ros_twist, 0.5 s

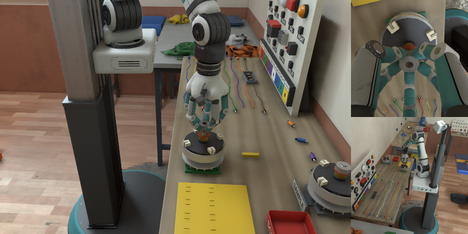R 320 -400 138, -1 0 -100, -36 93 1, 26, tips 0 -22 145, 20 -7 146, 12 17 145, -12 17 145, -20 -7 146. Base. Camera 235 -1089 565, 1 86 -51, 100 -1 0

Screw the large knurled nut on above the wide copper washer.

twist: {linear: {x: 0.000, y: -0.001, z: -0.026}, angular: {x: -0.02, y: 0.00, z: -0.02}}
gripper: {position: 0.012}
thumb: {thumb_x: 0.000, thumb_y: 0.000, thumb_z: 0.000}
index: {index_x: 0.000, index_y: 0.000, index_z: 0.000}
middle: {middle_x: 0.000, middle_y: 0.000, middle_z: 0.000}
ring: {ring_x: 0.000, ring_y: 0.000, ring_z: 0.000}
little: {little_x: 0.000, little_y: 0.000, little_z: 0.000}
cmd_vel: {linear: {x: 0.000, y: 0.000}, angular: {z: 0.000}}
